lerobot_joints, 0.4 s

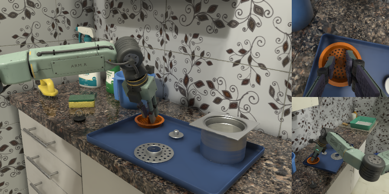R joints -75 97 83 99 -76 -75 131, 806 260 861, 47 19 -86, 37 -93 0, 22. Torso joints 569. Base. Camera 235 -420 1211, 60 73 -31, 78 -63 1
{"j1.pos": -74.8, "j2.pos": 97.2, "j3.pos": 83.5, "j4.pos": 99.3, "j5.pos": -75.7, "j6.pos": -74.9, "j7.pos": 130.8, "grip.pos": 18, "t1.pos": 568.6, "forward.pos": 0.0, "left.pos": 0.0, "turn_left.pos": 0.0}

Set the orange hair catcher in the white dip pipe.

{"j1.pos": -74.8, "j2.pos": 96.9, "j3.pos": 83.7, "j4.pos": 99.5, "j5.pos": -75.3, "j6.pos": -74.8, "j7.pos": 130.6, "grip.pos": 18, "t1.pos": 568.6, "forward.pos": 0.0, "left.pos": 0.0, "turn_left.pos": 0.0}
